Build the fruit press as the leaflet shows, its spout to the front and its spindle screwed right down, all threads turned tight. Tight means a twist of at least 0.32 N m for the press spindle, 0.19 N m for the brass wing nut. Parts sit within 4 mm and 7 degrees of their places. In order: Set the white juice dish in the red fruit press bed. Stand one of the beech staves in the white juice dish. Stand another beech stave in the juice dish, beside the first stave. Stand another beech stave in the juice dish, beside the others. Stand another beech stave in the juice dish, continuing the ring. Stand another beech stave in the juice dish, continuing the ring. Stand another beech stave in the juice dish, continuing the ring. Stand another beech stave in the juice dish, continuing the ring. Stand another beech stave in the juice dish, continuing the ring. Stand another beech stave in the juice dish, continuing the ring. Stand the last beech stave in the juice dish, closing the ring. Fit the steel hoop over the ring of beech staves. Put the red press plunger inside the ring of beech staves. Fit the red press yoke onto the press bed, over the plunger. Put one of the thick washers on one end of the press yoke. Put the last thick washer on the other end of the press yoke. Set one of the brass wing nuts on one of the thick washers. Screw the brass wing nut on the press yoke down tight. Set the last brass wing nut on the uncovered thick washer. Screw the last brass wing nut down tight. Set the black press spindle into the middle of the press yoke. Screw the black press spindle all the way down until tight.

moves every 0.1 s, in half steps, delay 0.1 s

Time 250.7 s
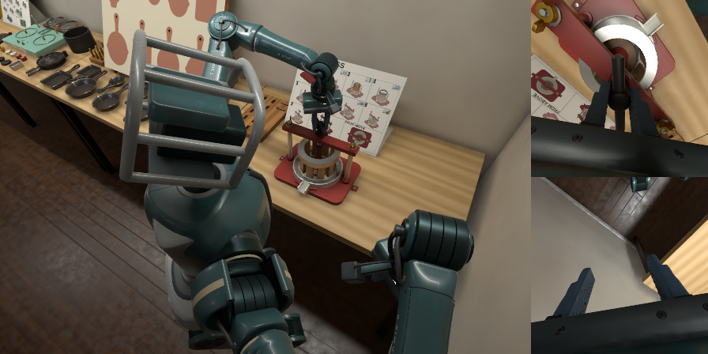C550 R541638291500600500471500596068e512611227 L529668436500600500401500517026e462600467

L502500500500586500500
L504500499500546500500
L502500498
hold
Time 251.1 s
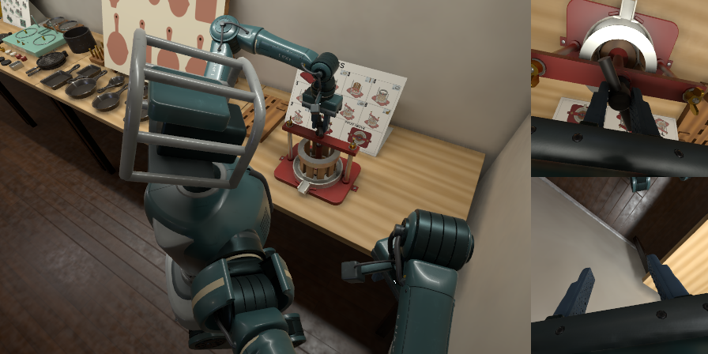C550 R541638292500600500471500596068e512610227 L529668436499600500418500557027e462602469

hold
L502500498500512498522
hold
hold
hold
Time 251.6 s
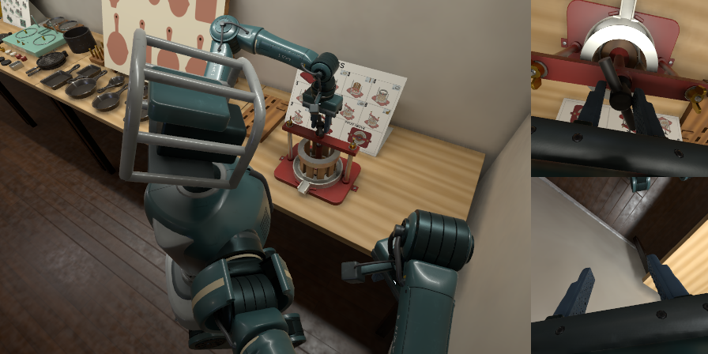C550 R541638291500600500471500596068e512610227 L529668436500600500420500560044e462602469

hold
hold
L500488500500498502500
L500466500500494502500
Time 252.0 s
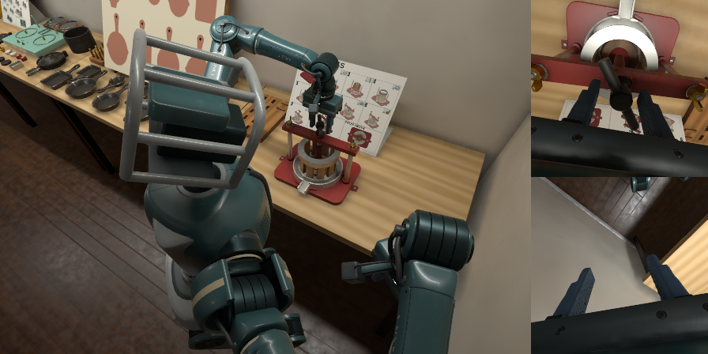C550 R541638291500600500471500596068e512610227 L529667436500600500421500561049e462602469

L491440494500492500500
L475420481500494500500
L452426459500496500500
L430448437e464484496
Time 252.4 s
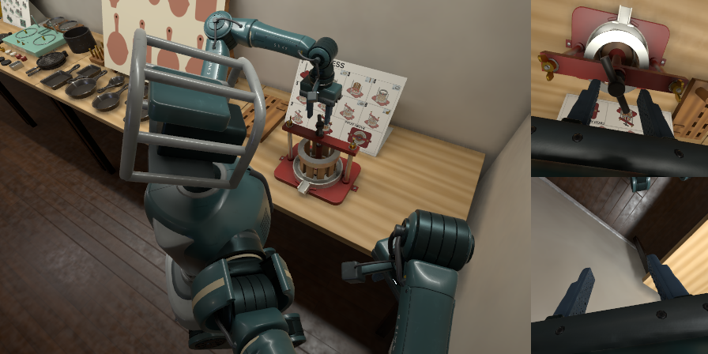C550 R541638291500600500471500596068e512610227 L524653431500600500418500558049e458597467

L416472424e464490498
L414490424e468490496
L425500432e476488496
L444502449
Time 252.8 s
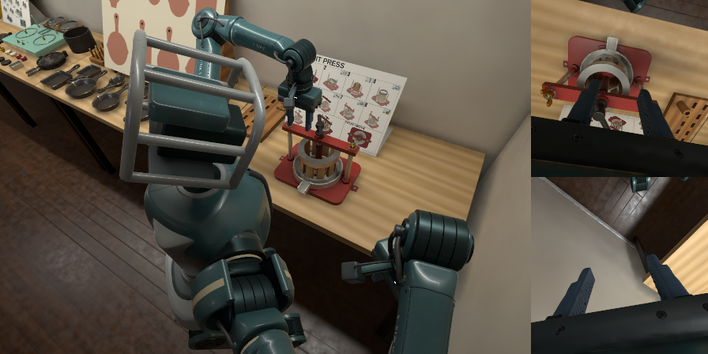C550 R541638291500600500471500596068e512610227 L507649416500600501418500558049e451594466

L468502472
L488500488
hold
L500500500
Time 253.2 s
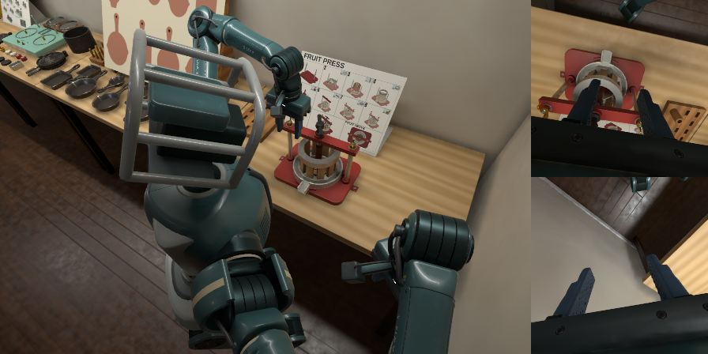C550 R541638291500600500471500596068e512610227 L503649413500600500418500557049e450593465

hold
hold
hold
hold
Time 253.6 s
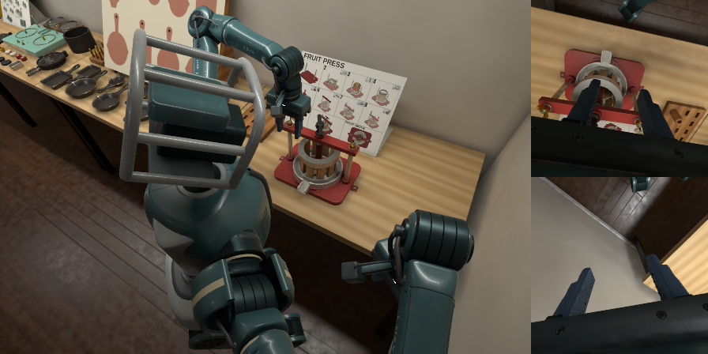C550 R541638291500600500471500596068e512610227 L503649413499600500418499557049e450593465

hold
hold
hold
hold
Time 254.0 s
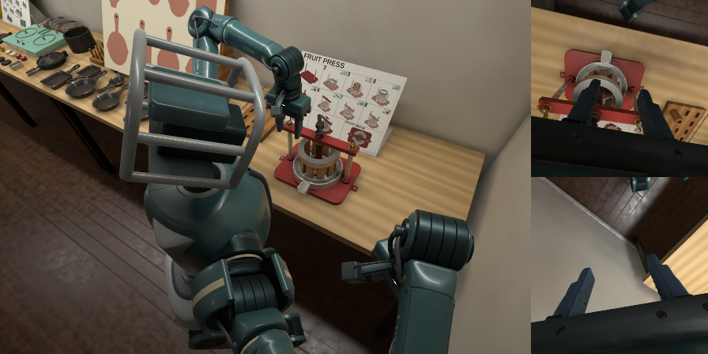C550 R541638291500600500471500596068e512610227 L503649413499600500418499557049e450593465

done
